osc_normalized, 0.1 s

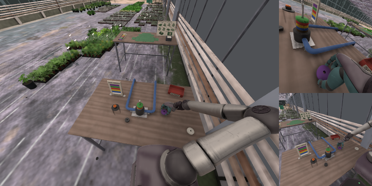R 476 -30 23, -16 22 -96, 81 59 0, 32, tips 16 14 125, 14 76 125, 7 45 62, -10 43 56, -22 42 51. Base. Camera 20 159 777, 66 5 -75, 8 -100 0

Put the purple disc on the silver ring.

[0.000, -0.002, -0.002, 0.000, 0.002, -0.009, 0.28, 0.002, -0.015, 0.000, 0.000, 0.017, 0.000, 0.000, 0.000, 0.000, 0.000, 0.000, 0.000, 0.000, 0.000, 0.000, 0.000, 0.000, 0.000]
